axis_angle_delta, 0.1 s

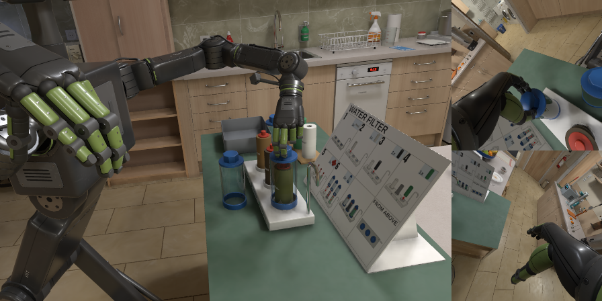R 309 -383 461, 0 0 -100, 100 0 0, 96, tips 15 -12 123, 21 106 124, 4 106 125, -13 107 122, -28 104 102. L 510 161 214, 0 1 -100, 11 99 1, 39, tips 15 -19 124, 24 -73 125, 6 -74 125, -10 -40 61, -21 -40 55. Base. Camera 543 -652 595, -21 88 -42, 98 19 -9

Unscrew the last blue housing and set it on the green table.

right position: 0.0 0.0 0.1; rotation: -0.77 -0.62 -0.15 0.1
left position: 0.0 0.0 0.1; rotation: -0.01 -0.02 1.00 23.6; gripper: 2.4; thumb: 0.1 -1.6 -0.3; index: -0.1 0.9 -0.2; middle: 0.0 0.9 -0.2; ring: 0.0 0.0 -0.2; little: 0.0 0.0 -0.2
base: 0.0 0.0 0.0
